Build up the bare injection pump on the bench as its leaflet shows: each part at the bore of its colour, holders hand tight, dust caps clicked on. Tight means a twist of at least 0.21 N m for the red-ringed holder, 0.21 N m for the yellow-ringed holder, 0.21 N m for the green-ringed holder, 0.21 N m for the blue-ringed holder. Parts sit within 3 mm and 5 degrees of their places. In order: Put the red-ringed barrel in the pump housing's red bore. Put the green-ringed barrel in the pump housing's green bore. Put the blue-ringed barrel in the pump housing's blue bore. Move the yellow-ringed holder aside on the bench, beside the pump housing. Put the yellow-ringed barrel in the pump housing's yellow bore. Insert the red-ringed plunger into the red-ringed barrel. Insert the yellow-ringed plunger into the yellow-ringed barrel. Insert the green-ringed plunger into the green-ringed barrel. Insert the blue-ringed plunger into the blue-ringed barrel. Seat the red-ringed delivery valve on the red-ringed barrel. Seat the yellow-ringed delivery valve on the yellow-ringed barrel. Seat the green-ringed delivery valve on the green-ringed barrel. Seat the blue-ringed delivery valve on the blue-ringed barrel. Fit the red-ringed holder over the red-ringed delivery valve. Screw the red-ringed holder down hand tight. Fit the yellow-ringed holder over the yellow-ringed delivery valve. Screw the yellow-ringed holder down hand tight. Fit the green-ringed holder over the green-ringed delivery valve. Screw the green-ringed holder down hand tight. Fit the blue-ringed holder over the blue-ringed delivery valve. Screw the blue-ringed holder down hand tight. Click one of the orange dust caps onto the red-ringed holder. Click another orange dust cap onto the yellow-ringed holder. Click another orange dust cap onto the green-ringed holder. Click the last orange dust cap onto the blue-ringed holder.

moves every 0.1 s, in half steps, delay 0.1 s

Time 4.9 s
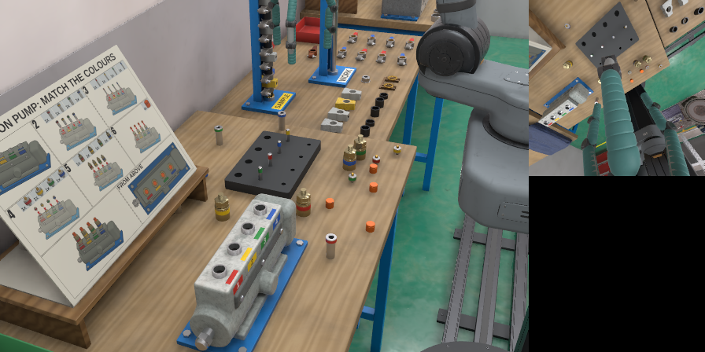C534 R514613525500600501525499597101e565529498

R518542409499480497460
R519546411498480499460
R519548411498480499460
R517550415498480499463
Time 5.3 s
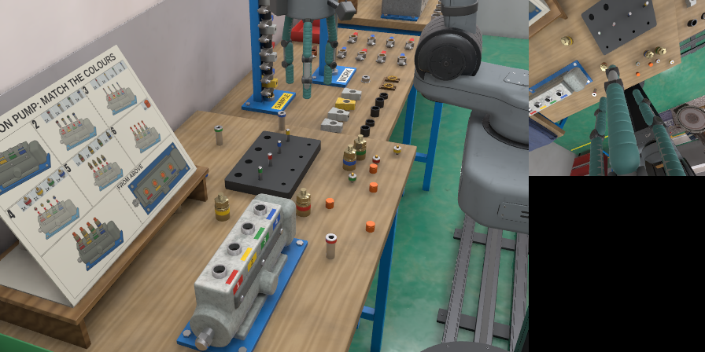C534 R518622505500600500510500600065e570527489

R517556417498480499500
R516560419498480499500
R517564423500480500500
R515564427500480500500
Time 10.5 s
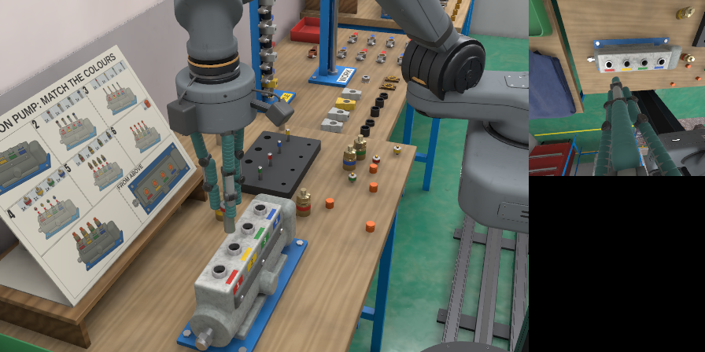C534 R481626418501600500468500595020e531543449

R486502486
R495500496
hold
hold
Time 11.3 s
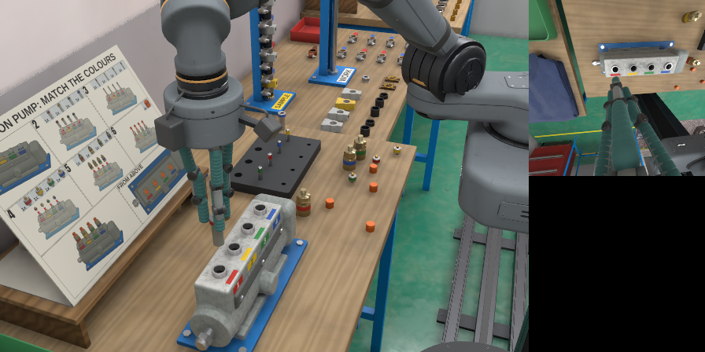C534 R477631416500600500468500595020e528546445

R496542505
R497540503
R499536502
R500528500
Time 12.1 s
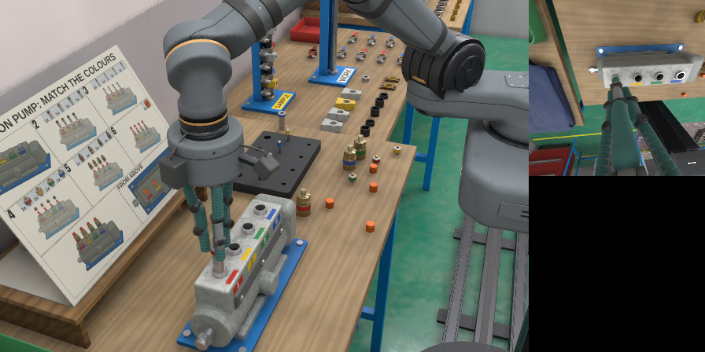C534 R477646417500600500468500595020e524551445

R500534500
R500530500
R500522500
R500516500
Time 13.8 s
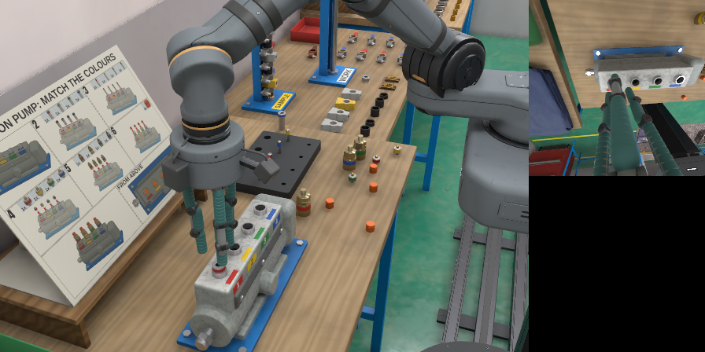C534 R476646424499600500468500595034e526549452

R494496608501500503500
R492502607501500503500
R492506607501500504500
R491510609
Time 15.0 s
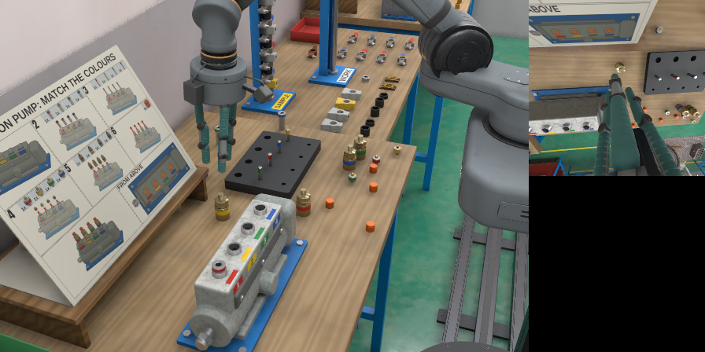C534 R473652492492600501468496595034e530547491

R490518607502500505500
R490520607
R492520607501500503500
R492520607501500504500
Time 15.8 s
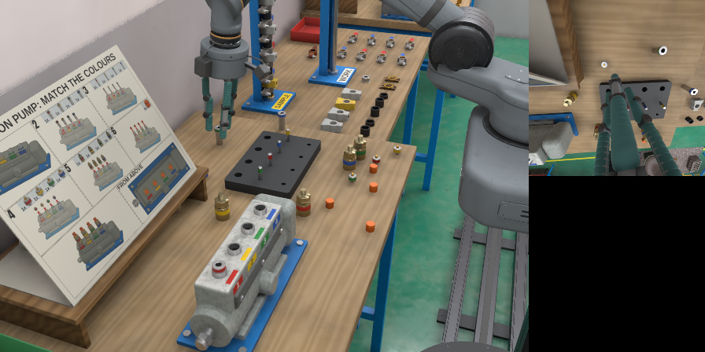C534 R470661542487599502468494594034e528561520

R491518603502500505500
R493516593
R492514576501500504500
R493510555
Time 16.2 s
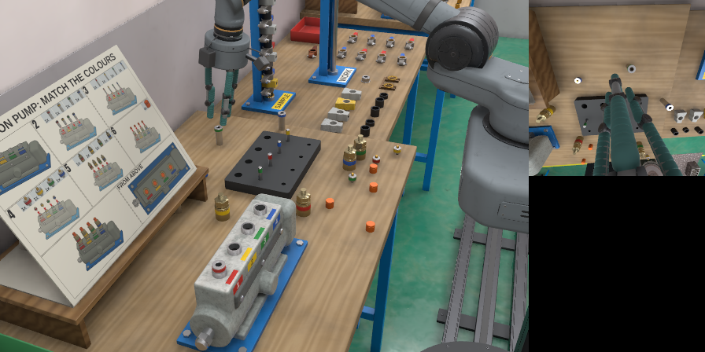C534 R469665562484599502468493594034e527573531

R496506541
R496502522
hold
R498500499
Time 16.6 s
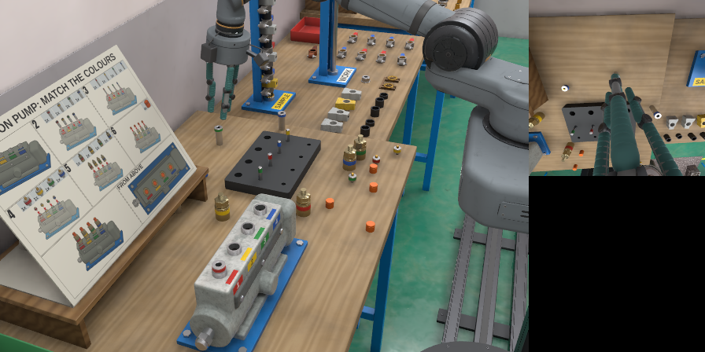C534 R469666570483599502468492594034e527577534

hold
R500504500
R497518501
R496534501
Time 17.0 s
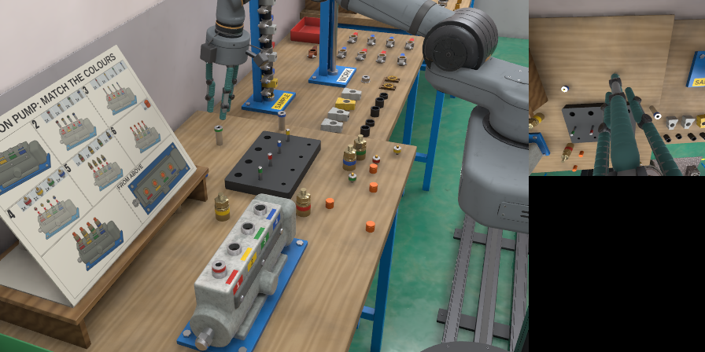C534 R469667570483599503468492594034e527578534

R493542502
R493542502
R493534502
R494524500
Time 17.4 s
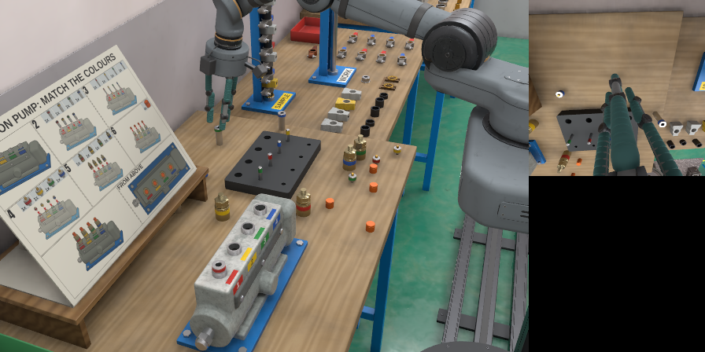C534 R467675570483599503468492594034e525585534

R496516501
hold
R500504500
hold
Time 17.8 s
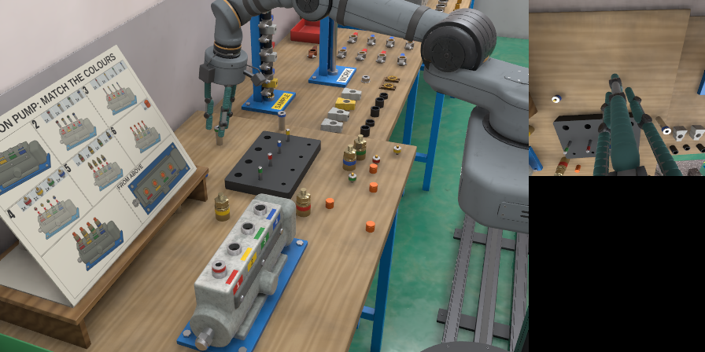C534 R467678570483599503468492594034e524587534

hold
R499500502502500501482
hold
hold
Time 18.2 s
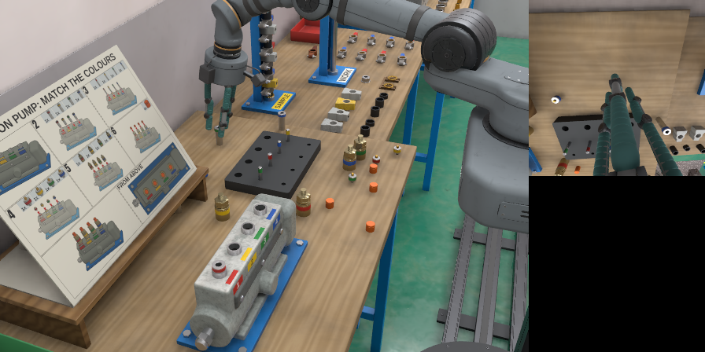C534 R467678570483598504468491594033e524586534

hold
hold
hold
hold
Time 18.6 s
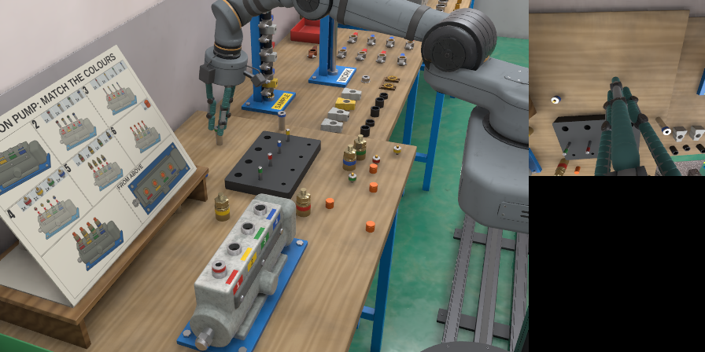C534 R467678570483598504468491594021e524586534

hold
R503474491
R504446476
R510432446499496497500
R518438419499492497500
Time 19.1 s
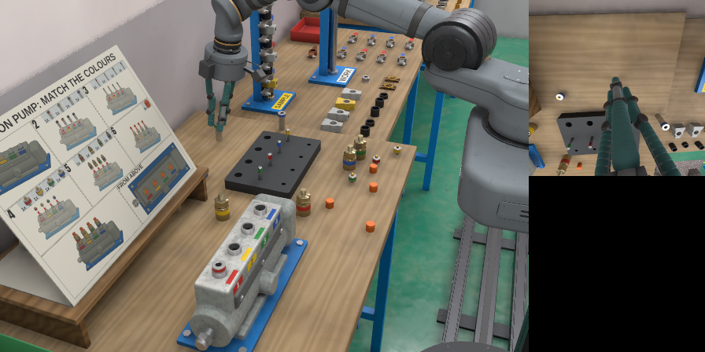C534 R467671567482598504468491594021e526575531

R519446405499490497500
R521454399499492497500e527428448
R522460395499492497500
R522464395498490499500
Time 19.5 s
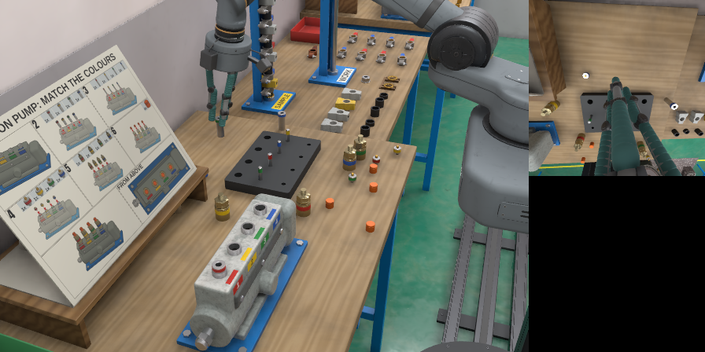C534 R470660546483598503462490592021e531558520

R520466395498490499500
R520470395497492497500
R521472393497492497500
R521474393499490497500
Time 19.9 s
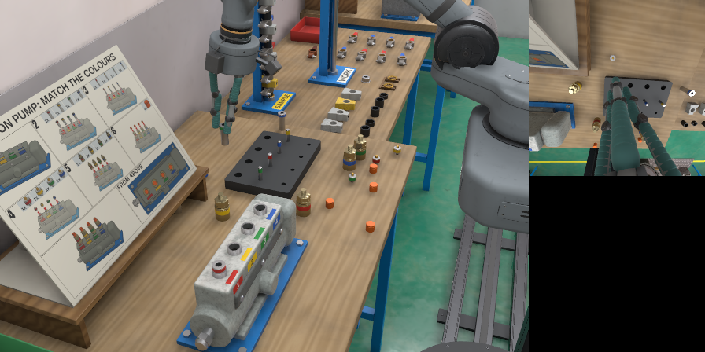C534 R474653524483598501456491589021e536547508

R521474393498490499500
R519476392498492499500
R519478392499492497500
R519478392501490498500
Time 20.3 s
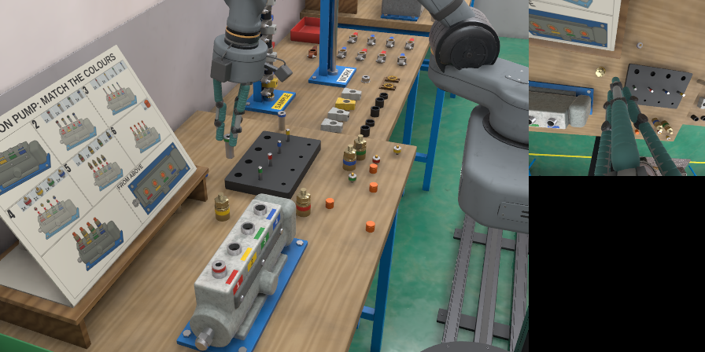C534 R478647500482598500450491586021e541541495

R519480392500490500500
R521482393498492499500
R521482393498492499500
R521484393498490499500
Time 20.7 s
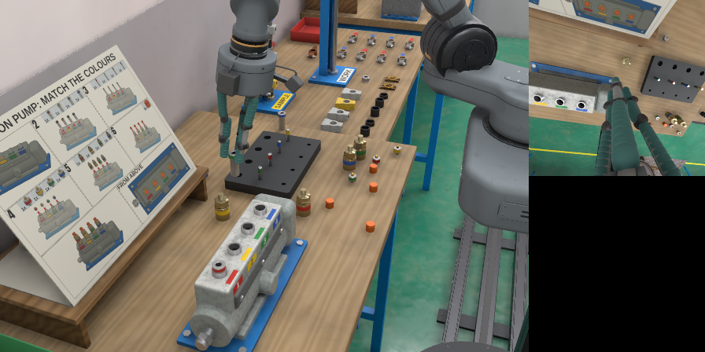C534 R482643477483598499444491583021e544537484

R520488395501490498500
R520490397501492498500
R516494408498494499500
R515498422498494499500
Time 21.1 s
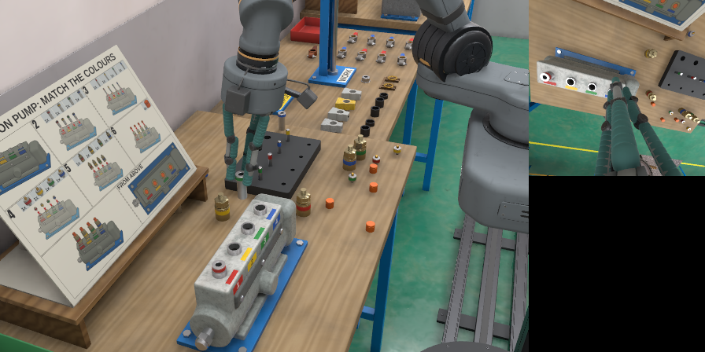C534 R486640454483599498439491579021e545536473

R512502443
R507504462
R503502480
hold
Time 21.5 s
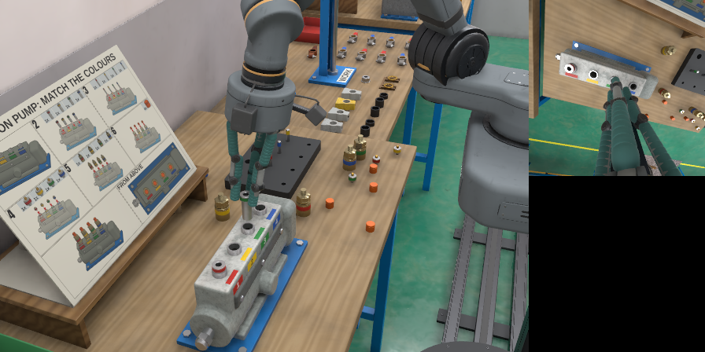C534 R488641443483599498438491578021e544536468

hold
hold
R502508501
R502516501
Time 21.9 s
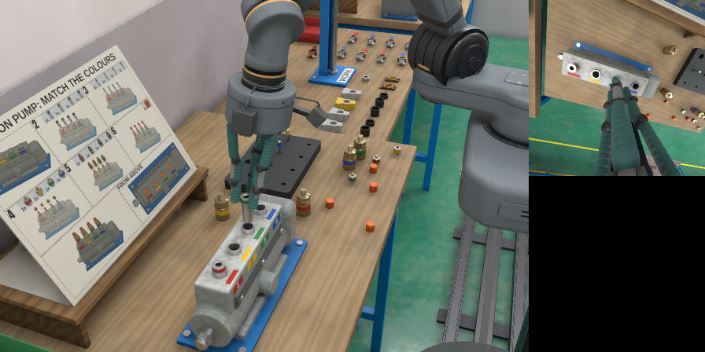C534 R488641442483599497437492578021e544536468

R500520500
R500516500
R500510500499500502500
hold
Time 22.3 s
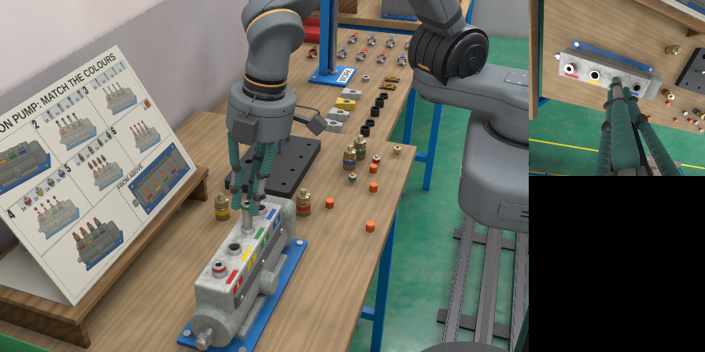C534 R488645442483599497437492578020e543537467

hold
hold
R500514500e494512500
R500528500
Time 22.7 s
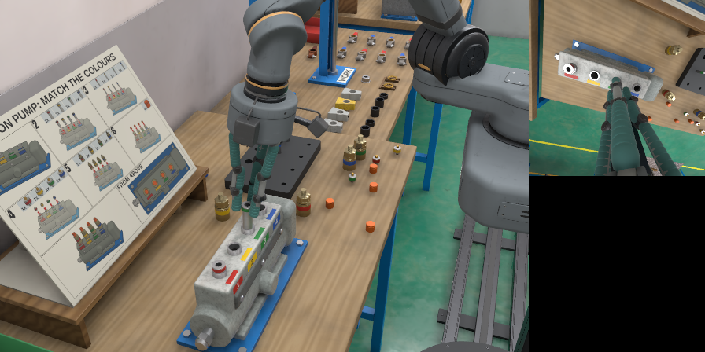C534 R488645442483598497438491578021e543537467

R500532500
R500528500
R500522500
R500516500
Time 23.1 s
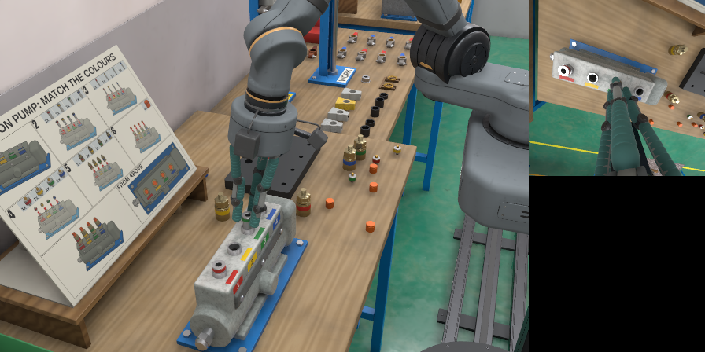C534 R488651442483598497438491578021e541540467

hold
hold
hold
R500502500500500500515
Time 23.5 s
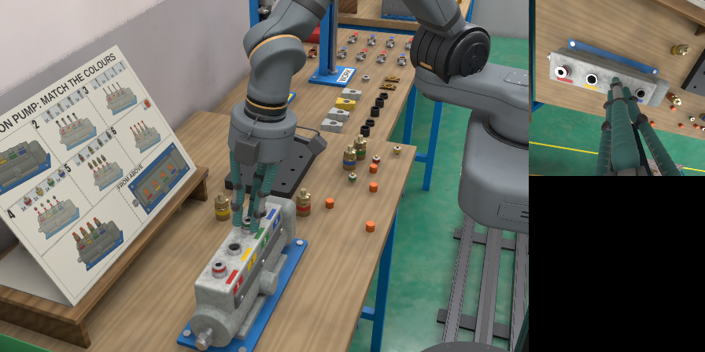C534 R488653442483598497438491578020e540541466

R500502500500500500511
hold
hold
hold
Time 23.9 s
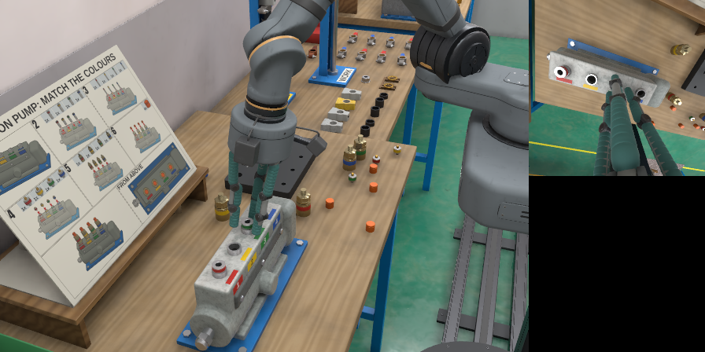C534 R488653442483598497438491578032e539541466

hold
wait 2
R506480508
R510464520
R513468553501502498500
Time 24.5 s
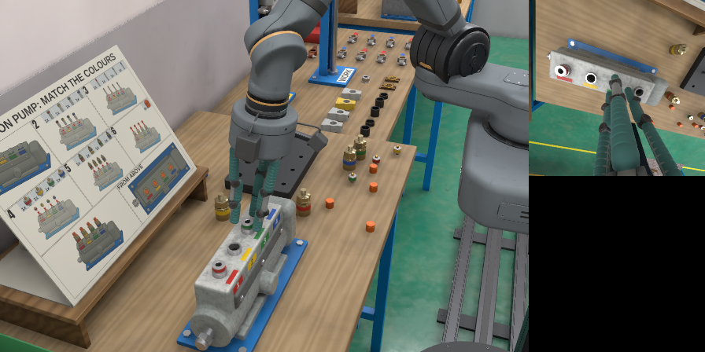C534 R489649444483598497437491578032e542539468

R514484588499506496500
R513498608499506496500
R513506613499506496500
R514512611499506496500
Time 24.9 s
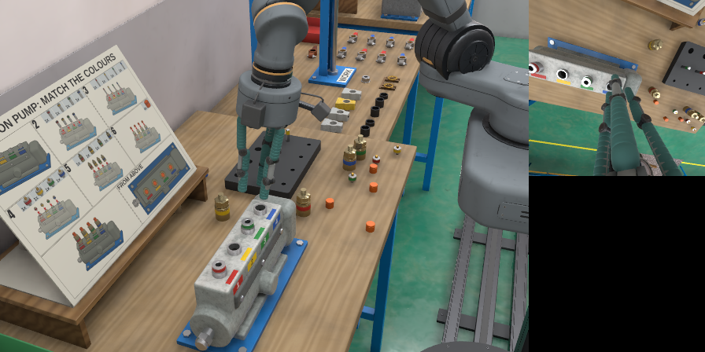C534 R492648463485599497440493580032e546537477

R512514610501506496500
R512514610502506494500
R512516610502506494500
R510518610501508496500
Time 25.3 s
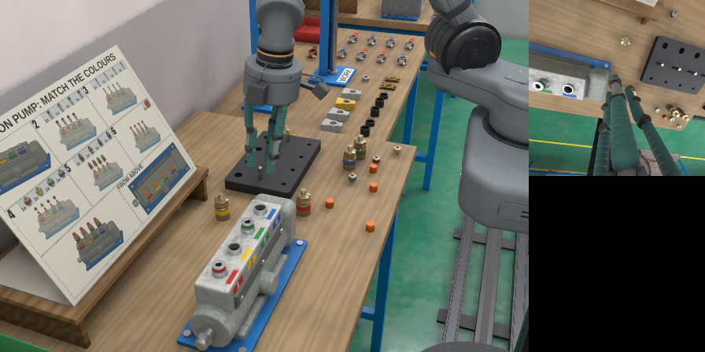C534 R495650486488599498443495582032e548537490

R510518610501508496500
R512518610501506496500
R510520610501506496500
R509520612501506496500
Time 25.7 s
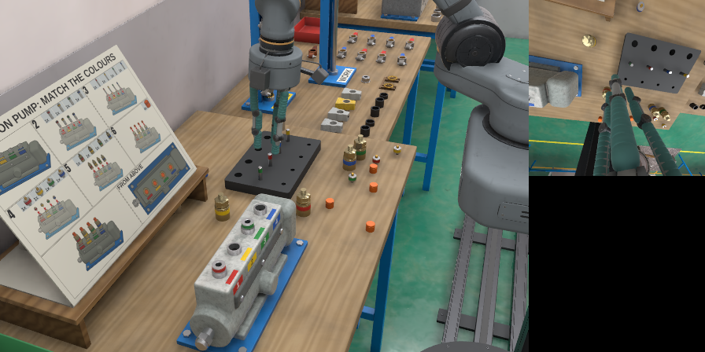C534 R498655513492600498448497585032e547541506

R510520610501506496500
R510520610501506496500
R510520610501508496500
R510522610501508496500
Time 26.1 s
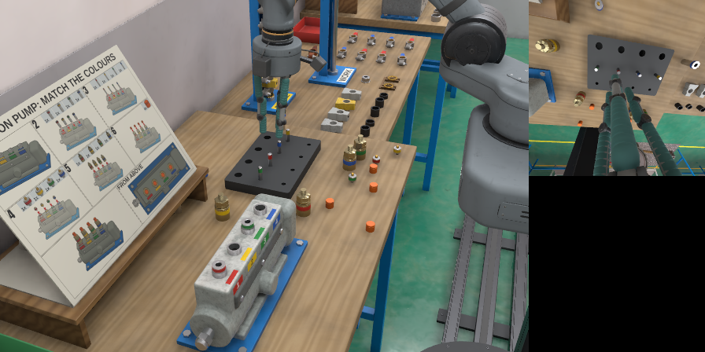C534 R501660537495600498452499588032e546547520

R510522610503506497500
R510522610503506497500
R510522610503506497500
R509522607503506497500
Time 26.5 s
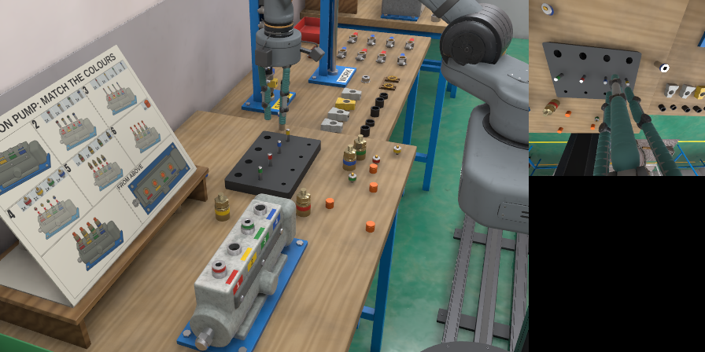C534 R504664558498600499456500590032e545553530

R508520605503506497500
R507518594
R505516580503504499500
R504512561
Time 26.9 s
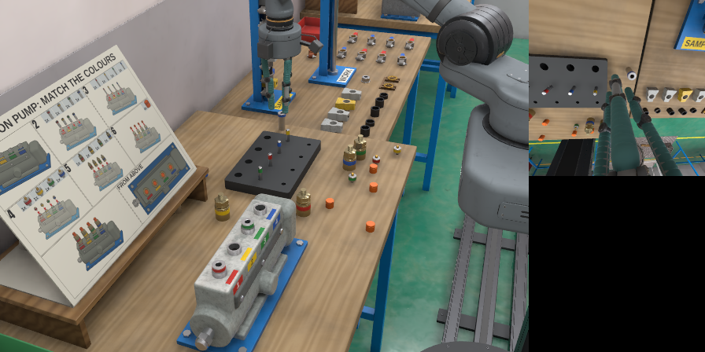C534 R507669581500600499459501591032e544568544

R501506540
R499502521
hold
hold
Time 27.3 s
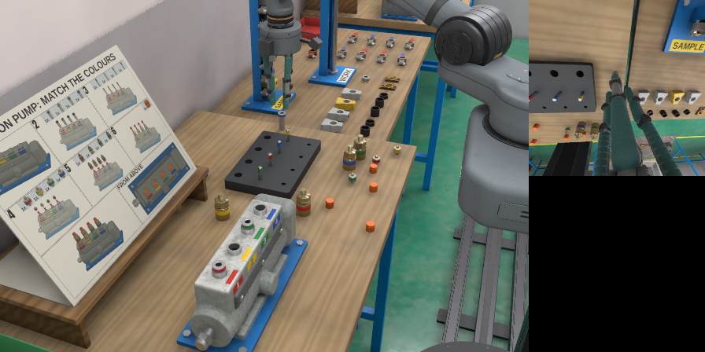C534 R507669587500600500460500592032e544572547

hold
R499518502
R499536502
R500540500
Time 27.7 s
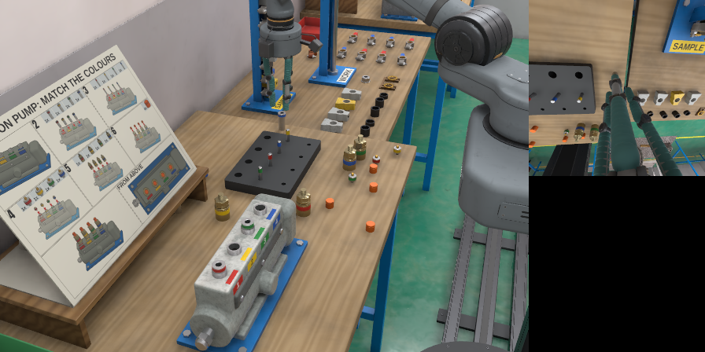C534 R507673587500600500460500592032e543574548

R498530499
R500518500
R500510500
hold
